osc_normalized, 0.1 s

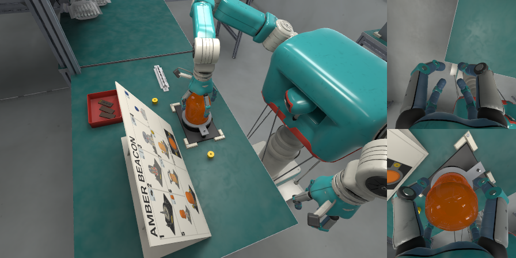R 464 -166 861, 1 0 -100, -100 0 -1, 105, tips 0 -59 123, 59 0 123, 0 59 123, -59 0 124. L 400 289 931, -1 1 -100, 81 -58 -1, 36, tips 0 25 123, 25 0 123, 0 -25 123, -25 0 123. Camera 733 271 1398, -30 -51 -81, -90 42 7

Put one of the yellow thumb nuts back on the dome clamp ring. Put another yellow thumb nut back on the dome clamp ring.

[0.000, 0.001, 0.027, 0.000, 0.000, 0.000, -0.68, 0.000, 0.000, 0.000, 0.000, 0.000, 0.000, 0.000, 0.000, 0.000, 0.000, 0.000, 0.000, 0.000, 0.000, 0.000, 0.000, 0.000, 0.000, 0.43, 0.000, 0.000, 0.000, 0.000, 0.000, 0.000, 0.000, 0.000, 0.000, 0.000, 0.000, 0.000]
